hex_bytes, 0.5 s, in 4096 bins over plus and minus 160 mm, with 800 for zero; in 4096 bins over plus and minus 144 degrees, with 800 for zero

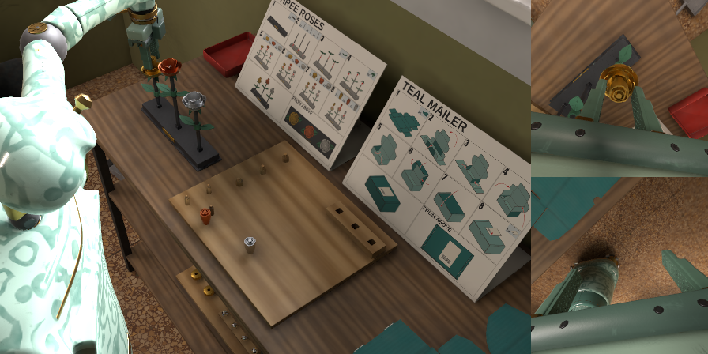R 171 902 243, 0 100 0, 17 0 -99, 110. L -296 946 1301, 0 100 1, 29 -1 96, 35. Base. Camera 1127, 0 73 68, 100 1 0

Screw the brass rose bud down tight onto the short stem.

8008008008008008000008087F88027FF801A10FFB800800800
